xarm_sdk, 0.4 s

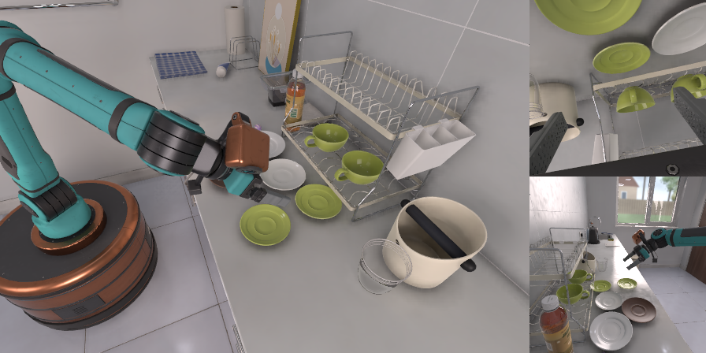R 916 43 1001, 55 54 -64, -71 71 0, 110. Camera 1044 -343 1388, -25 69 -68, 93 37 2
arm.set_servo_cartesian([915.9, 42.6, 1000.7, 179.9, 50.5, -135.2])
arm.set_gripper_position(850)

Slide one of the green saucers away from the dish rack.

finish()
